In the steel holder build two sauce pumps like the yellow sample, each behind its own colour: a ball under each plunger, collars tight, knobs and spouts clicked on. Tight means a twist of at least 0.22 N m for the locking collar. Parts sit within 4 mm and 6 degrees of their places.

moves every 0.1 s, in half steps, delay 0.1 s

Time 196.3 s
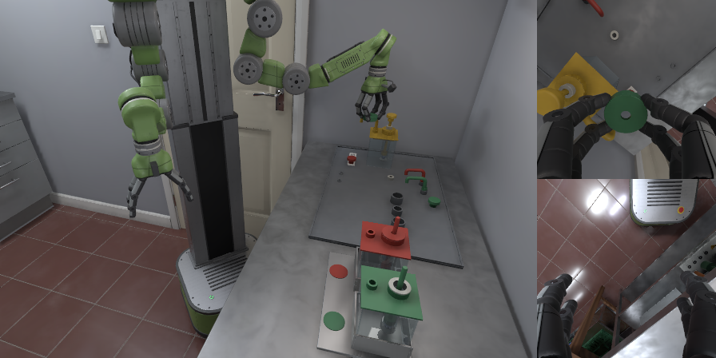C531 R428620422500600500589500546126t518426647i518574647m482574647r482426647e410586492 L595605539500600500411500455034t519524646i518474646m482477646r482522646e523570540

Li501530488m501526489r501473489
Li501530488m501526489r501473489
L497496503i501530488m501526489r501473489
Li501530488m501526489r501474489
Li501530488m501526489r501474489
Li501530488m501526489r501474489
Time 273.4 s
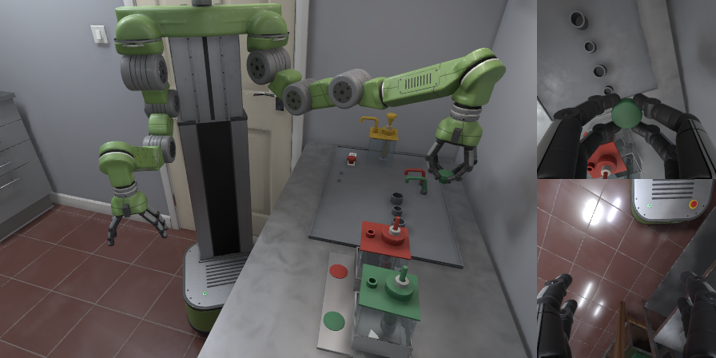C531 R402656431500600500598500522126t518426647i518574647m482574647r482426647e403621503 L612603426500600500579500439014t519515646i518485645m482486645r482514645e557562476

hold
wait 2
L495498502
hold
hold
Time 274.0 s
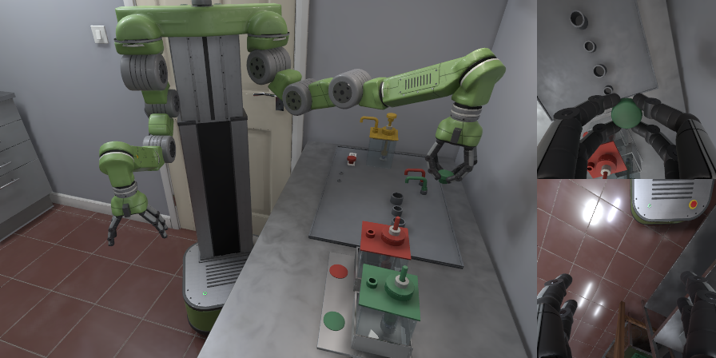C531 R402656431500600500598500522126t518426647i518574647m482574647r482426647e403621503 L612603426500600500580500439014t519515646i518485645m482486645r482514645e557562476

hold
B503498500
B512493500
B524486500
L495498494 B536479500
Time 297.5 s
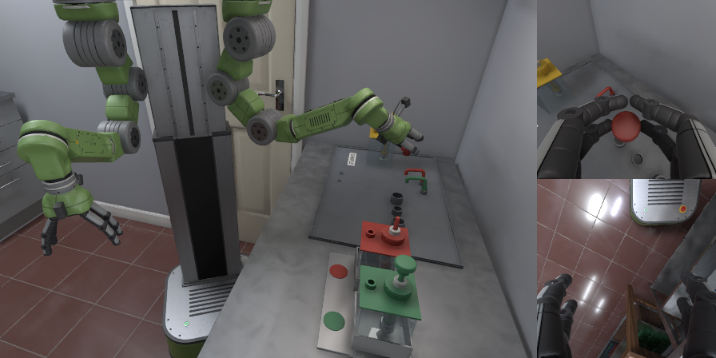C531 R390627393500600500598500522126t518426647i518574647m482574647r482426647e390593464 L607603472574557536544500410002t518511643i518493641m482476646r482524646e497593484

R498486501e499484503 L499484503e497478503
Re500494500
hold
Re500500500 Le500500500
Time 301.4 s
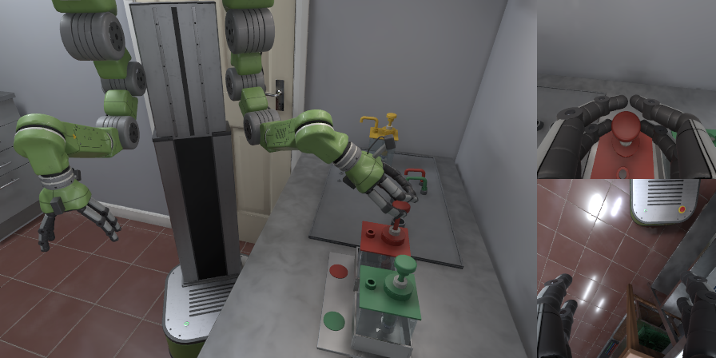C531 R389624392500600500598500522126t518426647i518574647m482574647r482426647e390589464 L574600392580557483479499402002t518511643i518493640m482476646r482524646e495588471

L501512502
L501510502
L499510503
L499508503
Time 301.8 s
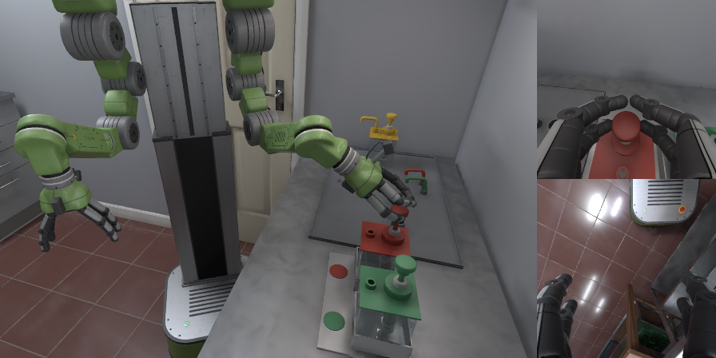C531 R390624392500600500598500522126t518426647i518574647m482574647r482426647e390589464 L574603392580557483479500402002t518511643i518493640m482476646r482524646e494589471

hold
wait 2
Lt500502500i500497501m500517494r500484494
Lt500509502i500489504m500507498r500493498
Lt500517504i500479506m500496500r500504500
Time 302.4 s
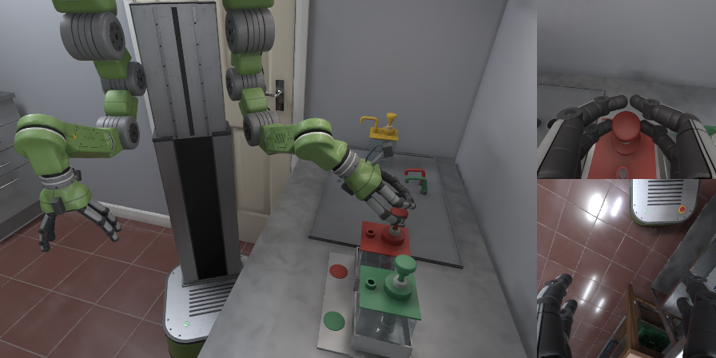C531 R390624392500600500598500522126t518426647i518574647m482574647r482426647e390589464 L574604392580557483479500402002t518511643i518493640m482476646r482524646e494589472

Lt500517504i500479505m500492501r500507501
Lt500511502m500492501r500508501
Lm500495500r500505500
Li500497500
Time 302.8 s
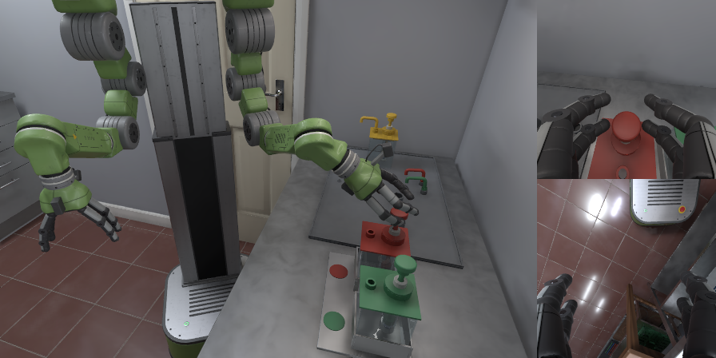C531 R390624392500600500598500522126t518426647i518574647m482574647r482426647e390589464 L574604392580557483479500402042t518530647i518471647m482470647r482530647e494589472

hold
L499496503500500504500
L499494503501500513500
L499494503504500529500m500501500
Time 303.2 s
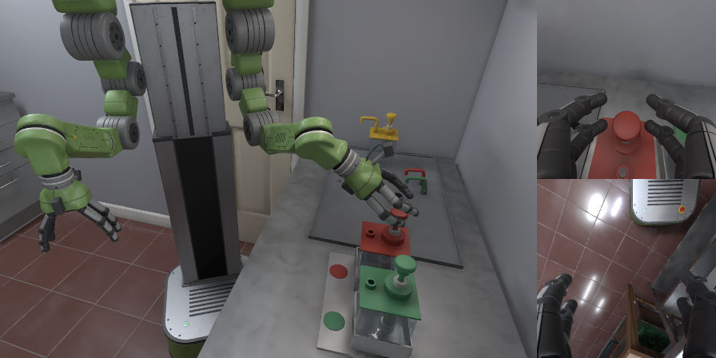C531 R390624392500600500598500522126t518426647i518574647m482574647r482426647e390589464 L574604392579559483479499402047t518531647i518469647m482468646r482532646e494589471

L499494503509500549500
L501498502514500566500
L503506501516500580500
L503510501515500583500
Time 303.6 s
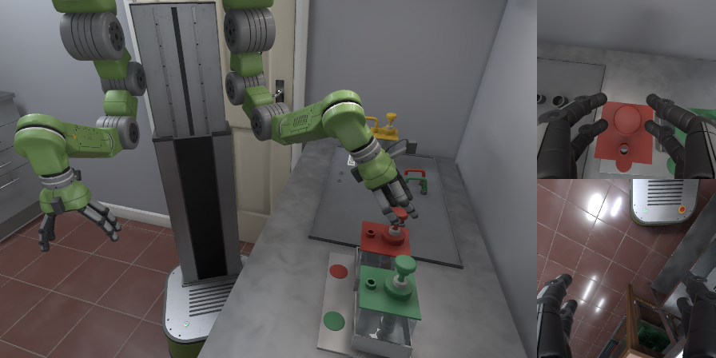C531 R389624393500600500598500522126t518426647i518574647m482574647r482426647e390589464 L573605393553584489480500402047t518531647i518468647m482469646r482532646e501581463

L503508501513500578500
L501508502512500560500
L500504504507500541500
L497502503504500523500
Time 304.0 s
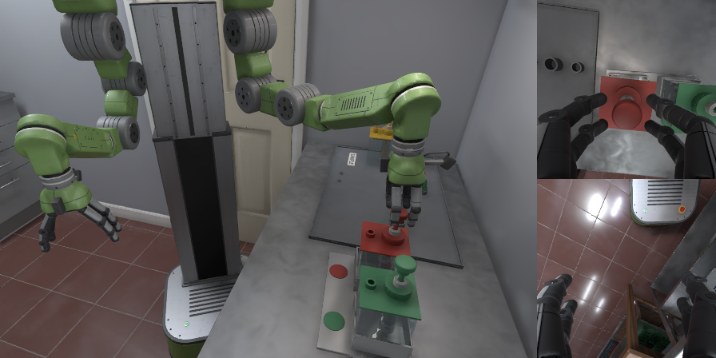C531 R390624392500600500598500522126t518426647i518574647m482574647r482426647e390589465 L573608393506600499480500402047t518531647i518468647m482469646r482532646e518565451

hold
hold
hold
hold
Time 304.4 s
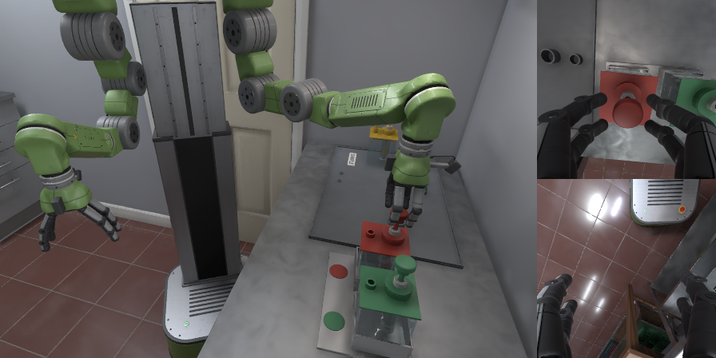C531 R390624393500600500598500522126t518426647i518574647m482574647r482426647e390589465 L572608393500600500480500402047t518531647i518468647m482469646r482532646e522561450

hold
hold
L499500503
hold
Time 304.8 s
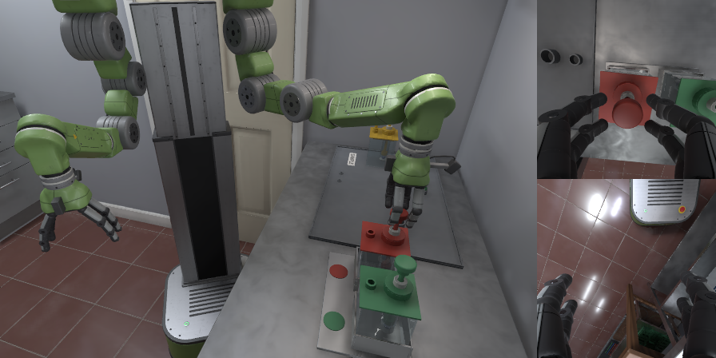C531 R390624392500600500598500522126t518426647i518574647m482574647r482426647e390589465 L572608393500600500480500402047t518531647i518468647m482469646r482532646e522562450

hold
hold
L498498501t500494500i500506500m500505500r500495500
Lt500488500i500511500m500511500r500489500
Lt500487500i500512500m500512500r500488500
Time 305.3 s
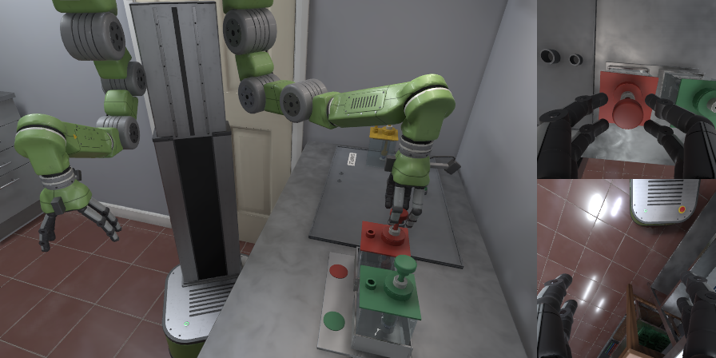C531 R390624392500600500598500522126t518426647i518574647m482574647r482426647e390589465 L572608393500600500480500402044t518530647i518470647m482470646r482531646e522562450

Lt500488500i500512500m500512500r500488500
Lt500494500i500505500m500505500r500490500
Lt500499500i500506500m500501500r500495500
Lt500490496i500513495m500514495r500488495
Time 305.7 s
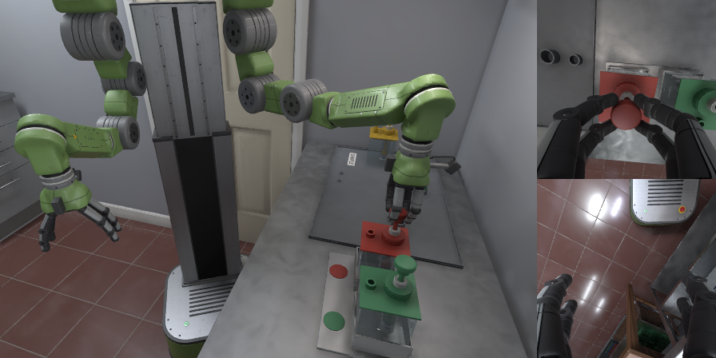C531 R390624392500600500598500522126t518426647i518574647m482574647r482426647e390589465 L572608393500600500480500402018t518516647i518482647m482481647r482518647e522562450

Lt500474486i500535480m500537480r500467481
Lt500463476i500547464m500550463r500452464
Lt499468479i500544468m500547466r500455467
Lt498471481i500541471m500544469r500456469
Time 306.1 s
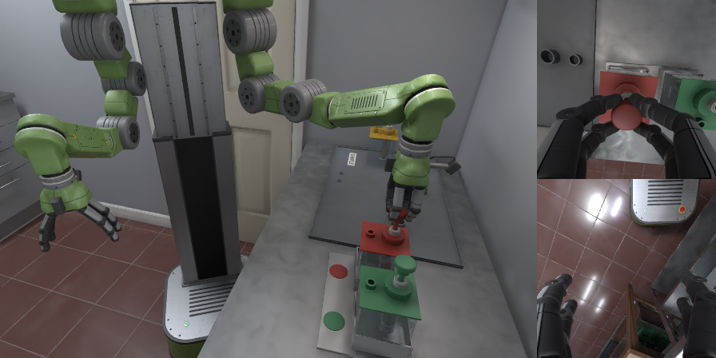C531 R390624392500600500598500522126t518426647i518574647m482574647r482426647e390589465 L572608393500600500480500402006t520510645i518488645m482485645r482515645e522562450

Lt497477484i500539472m500541471r500458471
Lt497480487i500536475m500539474r500460474
L497502503t497481488i500535477m500537476r500461476
L497510503t497482489i500534478m500536477r500462477
L499520503t497483490i500533479m500536478r500463478
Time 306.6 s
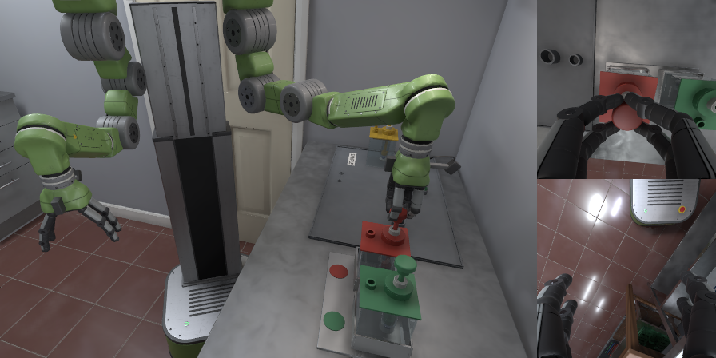C531 R390624392500600500598500522126t518426647i518574647m482574647r482426647e390589465 L572608393500600500480500402000t521505642i518489644m482486645r482516645e522562450

L499528503i500533480m500535479
L499538503i500532480r500463479
L499542503r500464479
hold
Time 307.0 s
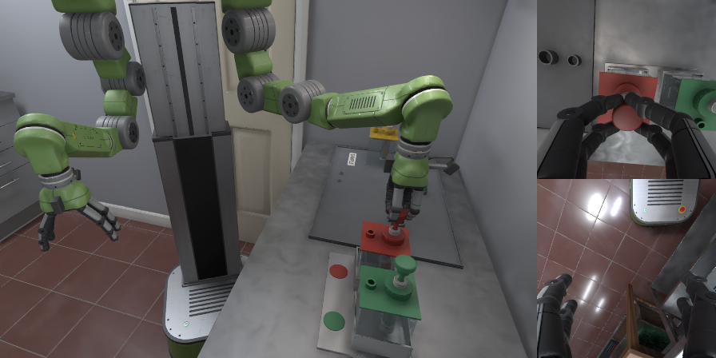C531 R389624393500600500598500522126t518426647i518574647m482574647r482426647e390589464 L572609393501600498480499402001t521505642i518489644m482486645r482516645e522563450

L500536504r500463479
L500532504t497481489i500534479m500536478r500462478
L500520504t497480488i500535477m500537476r500460476
L499504503
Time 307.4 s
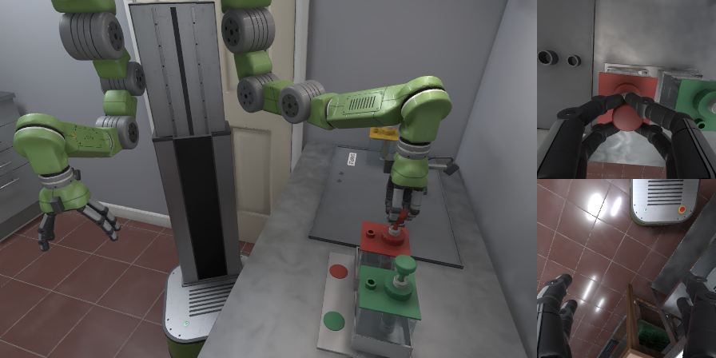C531 R389624393500600500598500522126t518426647i518574647m482574647r482426647e390589464 L572609393501600498480499402001t522505643i518489644m482486645r482517645e522563450

L499480503m500537477
L499448503t497481488i500534478r500461477
L499428503m500536477
L496436506t497482489i500533479m500535478r500462478
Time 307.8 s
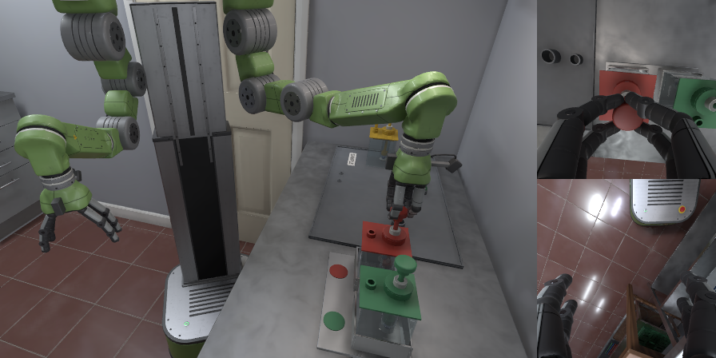C531 R390624392500600500598500522126t518426647i518574647m482574647r482426647e390589464 L572607393500600500480500402000t522505643i518489644m482487645r482517645e522560449

L496460506
L497482503
hold
hold
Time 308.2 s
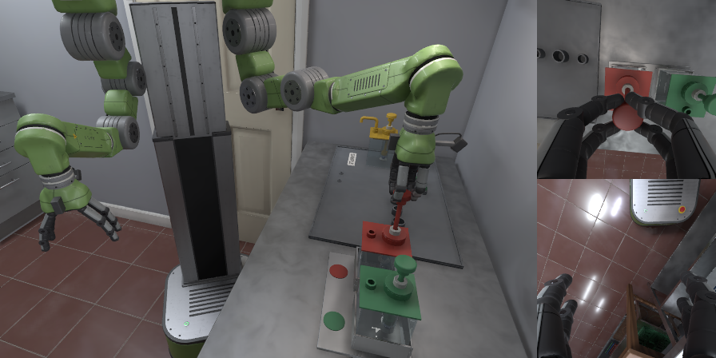C531 R390624393500600500598500522126t518426647i518574647m482574647r482426647e390589465 L572596393500600500480500402001t522506643i518489644m482486645r482517645e523554449

hold
hold
L499510503
L498524501i500532480m500534479r500463478
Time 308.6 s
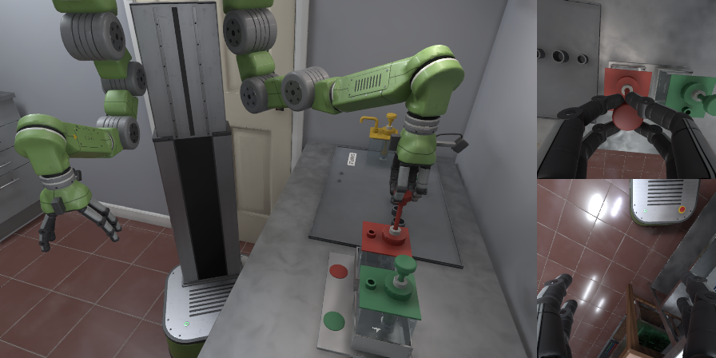C531 R390624392500600500598500522126t518426647i518574647m482574647r482426647e390589465 L572596393500600500480500402001t522506643i518489644m482486645r482517645e523554449

L500544500
L500554500
L499550503
L499532503
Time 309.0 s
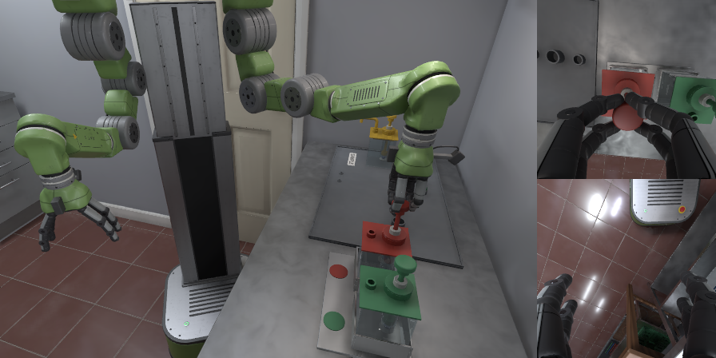C531 R390624393500600500598500522126t518426647i518574647m482574647r482426647e390589465 L572603393500600500480500402001t522506643i518489644m482486645r482517645e523559449

L499514503
hold
L496498502499500498500
L498500501
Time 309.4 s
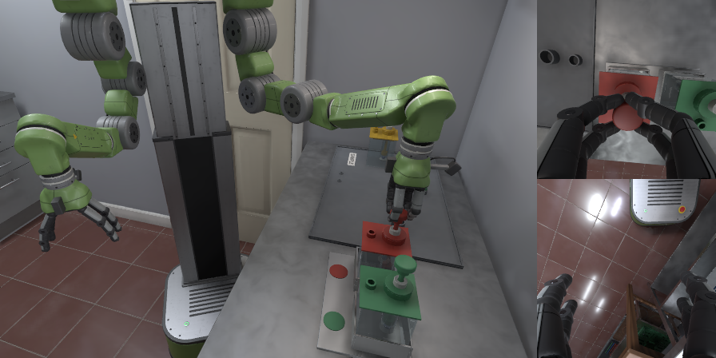C531 R390624392500600500598500522126t518426647i518574647m482574647r482426647e390589465 L573609393500600500480500402001t522506643i518489644m482486645r482517645e522562450

hold
hold
Lt497486492i500528484m500530483r500467483
Lt498500499i500511495m500513494r500484494
Lt498515503i500491501m500493501r500503500
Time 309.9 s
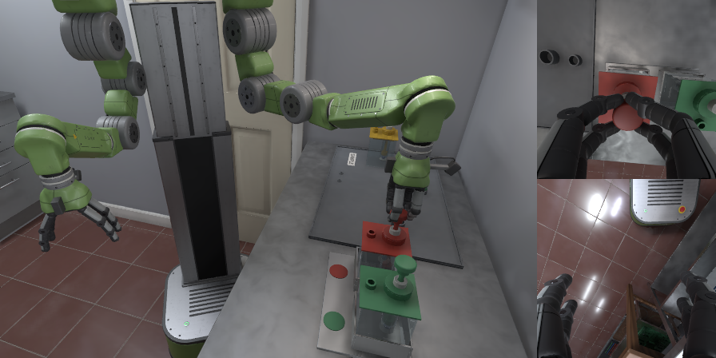C531 R390624392500600500598500522126t518426647i518574647m482574647r482426647e390589465 L573609393500600500480500402001t522506643i518489644m482486645r482517646e522562450

Lt498519503i500485502m500487501r500509501
Lt497521504i500483503m500486502r500509501
Lt497514502i500487502m500490501r500508501
Lt499503500i500496500m500497500r500503500
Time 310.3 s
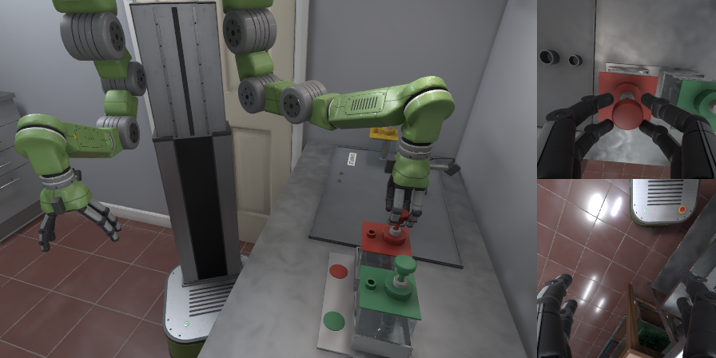C531 R390624392500600500598500522126t518426647i518574647m482574647r482426647e390589465 L573609393501600500480500402037t519527647i518474647m482474647r482526647e522563450

Lt500498500
L497490503i500502500m500501500r500499500
L497480503t500498500
L498472501i500501500
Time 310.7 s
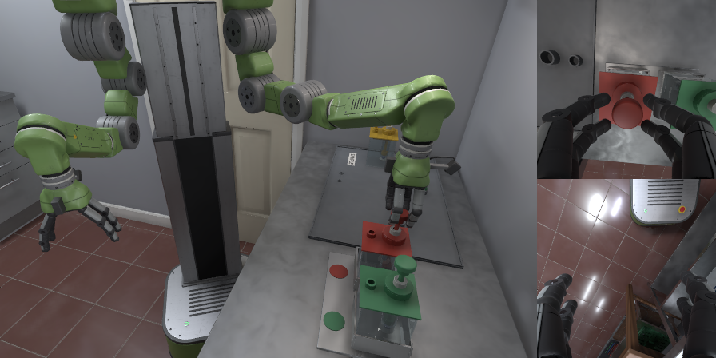C531 R390624392500600500598500522126t518426647i518574647m482574647r482426647e390589465 L573608393501600499480500402038t518527647i518473647m482473646r482527647e522562450

L498470501
L498478501
hold
hold
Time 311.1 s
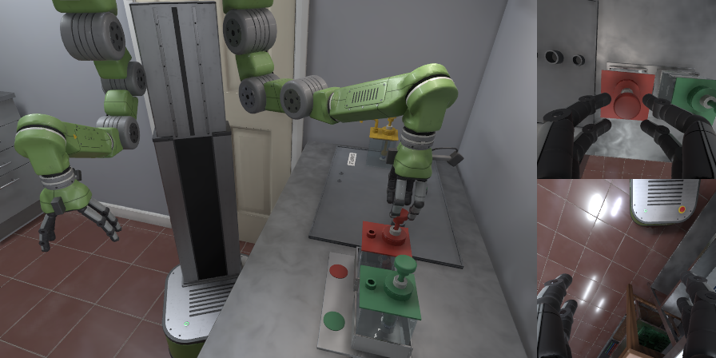C531 R390624392500600500598500522126t518426647i518574647m482574647r482426647e390589465 L572604393501600499480500402037t518527647i518473647m482473647r482526647e522559449

hold
hold
hold
L499496503
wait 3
